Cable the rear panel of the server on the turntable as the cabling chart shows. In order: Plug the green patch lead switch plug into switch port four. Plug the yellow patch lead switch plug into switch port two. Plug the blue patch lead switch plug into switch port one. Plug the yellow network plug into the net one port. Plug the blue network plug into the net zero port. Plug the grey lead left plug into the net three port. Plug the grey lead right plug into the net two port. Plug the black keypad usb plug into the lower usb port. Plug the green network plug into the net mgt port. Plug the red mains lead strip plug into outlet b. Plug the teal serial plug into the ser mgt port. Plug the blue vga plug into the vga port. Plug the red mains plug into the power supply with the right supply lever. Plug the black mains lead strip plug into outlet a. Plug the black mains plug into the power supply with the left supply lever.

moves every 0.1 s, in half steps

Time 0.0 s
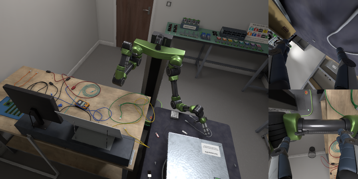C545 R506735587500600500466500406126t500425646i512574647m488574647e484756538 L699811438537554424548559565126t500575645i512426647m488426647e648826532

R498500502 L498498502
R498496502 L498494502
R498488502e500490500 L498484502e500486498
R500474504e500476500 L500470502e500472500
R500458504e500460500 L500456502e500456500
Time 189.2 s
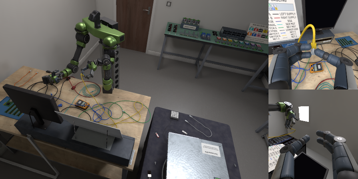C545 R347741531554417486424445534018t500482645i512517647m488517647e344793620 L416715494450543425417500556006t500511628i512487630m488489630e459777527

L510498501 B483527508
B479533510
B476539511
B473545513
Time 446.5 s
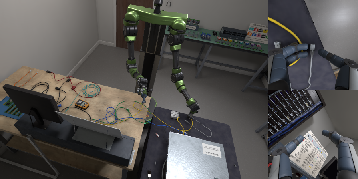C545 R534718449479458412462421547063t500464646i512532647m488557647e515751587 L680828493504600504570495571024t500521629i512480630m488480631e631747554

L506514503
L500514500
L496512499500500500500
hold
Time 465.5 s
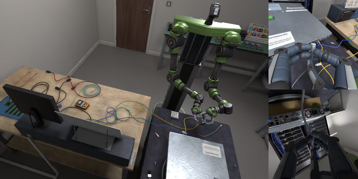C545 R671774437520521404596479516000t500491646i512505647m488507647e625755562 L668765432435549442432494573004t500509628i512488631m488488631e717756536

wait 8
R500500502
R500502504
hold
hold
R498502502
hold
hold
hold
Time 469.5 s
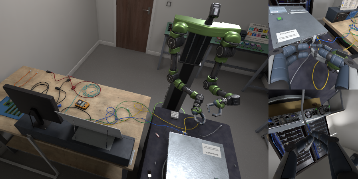C545 R671775437520521404596479516000t500492646i512504647m488506647e625755562 L684753446435549442431494573023t500521630i512481631m488480631e719758545

hold
hold
R470502504507506489500 L488504498506496499500t500496500i500504500m500504500
R438506506513514478500 L474510489512490501500t500495500i500505500m500505500
R397508511524522463500 L455520477522482501500t500495500i500505500m500505500
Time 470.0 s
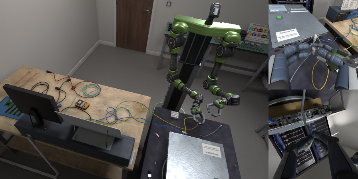C545 R668775437519523404596474513000t500492646i512504647m488506647e623756563 L683754446436551443430492571017t500518630i512483631m488483631e719758545

R369508518532526450500 L436526470531474502500t500495500i500505500m500505500
R361504531537522443500 L421534463539466503500t500495500i500505500m500505500
R370496540539516439500 L412540458545458505500t500495500i500505500m500505500
R395492547537504443500 L406544457547452506500t500495500i500505500m500505500
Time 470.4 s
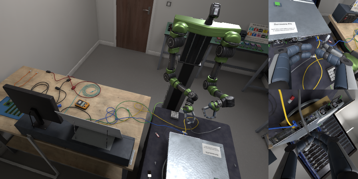C545 R647777440515536408585448494000t500492646i512504647m488506647e616757568 L672759440444561444420479556005t500512630i512489631m488489631e718758543

R420490550536490447500 L404546457547448508500t500495500i500505500m500505500
R444498549533474456500 L402548460548444512500t500495500i500505500m500505500
R458508548529462460500 L403548462546442514500t500498499i500502499m500502499
R467522542524448465500 L401548464542440515500t500494496i500505497m500505497
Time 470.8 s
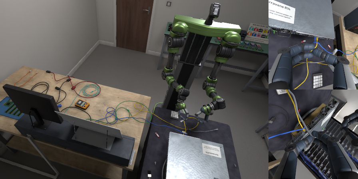C545 R637777448534546418570429489000t500492646i512504647m488506647e612758574 L658767433457573447410464523000t500506630i512494631m488494631e714757539

R467532540516440466500 L399548468536442518500t500490493i500508495m500508495
R458538537504434465500 L402544474529444519500t500488491i500510494m500510494
R448540533492436465500 L407544479523450519500t500493495i500506497m500506497
R435536528480446466500 L417546484516456518500t500498500i500502500m500502500
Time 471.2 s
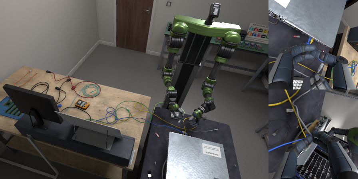C545 R631783454567541438556418506000t500492646i512504647m488506647e610758575 L643775428466580450412455488000t500502626i512497629m488497629e710756536

R432530522474460471500 L430552488510466515500t500502502i500499501m500498501
R448520517477476479500 L453556494505478509500i500499501m500499501
L474556499501488506500
L490540501
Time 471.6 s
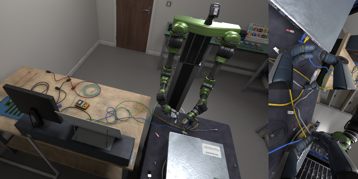C545 R623787457581525447542413524000t500492645i512504647m488506647e608758574 L634784426468580449418450473000t500504628i512496630m488495630e707756535

hold
hold
Lt500499500i500501500m500501500
R500498502
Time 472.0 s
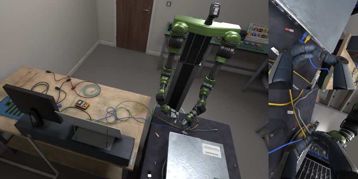C545 R622787457582524448541413525000t500492645i512504647m488506647e608758574 L633786426468579448418449473000t500504629i512496631m488496630e707756535

hold
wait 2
L502498502
L504498501
hold
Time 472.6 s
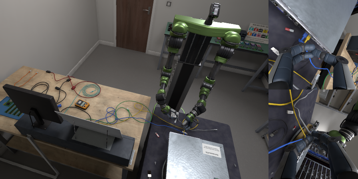C545 R622787457582524448541413525000t500492645i512504647m488506647e608758574 L634786426468579448418449473000t500504629i512496631m488496631e707756535

hold
hold
hold
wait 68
L500520502
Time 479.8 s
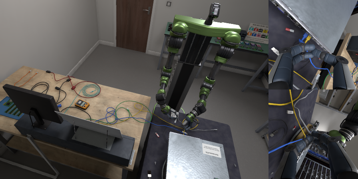C545 R622787457582524448541413525000t500492645i512504647m488506647e608758574 L634786426468579448418449473000t500504629i512496631m488496631e707756535

L500542502
L500560502
L500564504
L500556504
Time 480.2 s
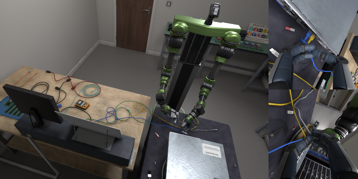C545 R622787457582524448541413525000t500492645i512504647m488506647e608758574 L634794426468579448418449473000t500504629i512496631m488496631e707756535

L500544502
L500536502500500502500
L502530502i500501499m500502499
L502532504t500494496i500504498m500505497
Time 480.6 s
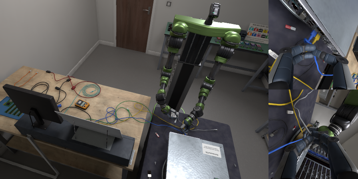C545 R622787457582524448542413525000t500492645i512504647m488506647e608758574 L634800426468579448419449473000t500504629i512498629m488496630e707756535

L500536504502500500500t500490493i500506497m500508495
L500540502t500488491i500506497m500509494
L500540502t500489493
L500536504i500503501
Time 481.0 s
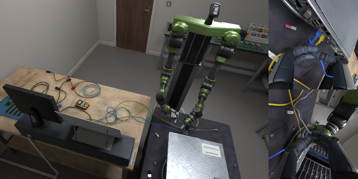C545 R622787457582524448541413525000t500492645i512504647m488506647e608758574 L634803426468579447419448473000t500502626i512503623m488498629e707755534

Lt500491495m500507496
hold
hold
Li500500503
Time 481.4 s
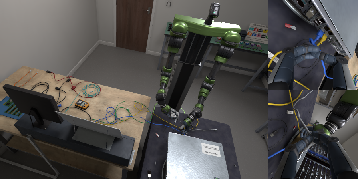C545 R622787457582524448541413525000t500492645i512504647m488506647e608758574 L633804426468578447419448473000t500502626i512505623m488499629e707755534

hold
hold
hold
hold
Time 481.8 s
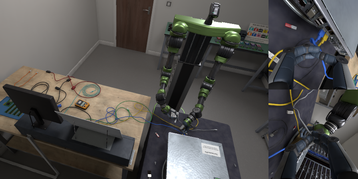C545 R622787457582524448541413525000t500492645i512504647m488506647e608758574 L634805426468579447419449473000t500502626i512506622m488498629e707756535

hold
hold
hold
hold
hold
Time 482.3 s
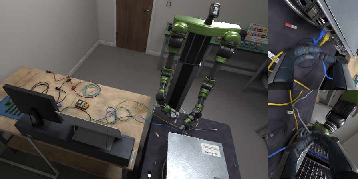C545 R622787457582524448541413525000t500492645i512504647m488506647e608758574 L634805426468579448419449473000t500501626i512506622m488498629e707756535

hold
hold
hold
hold
hold
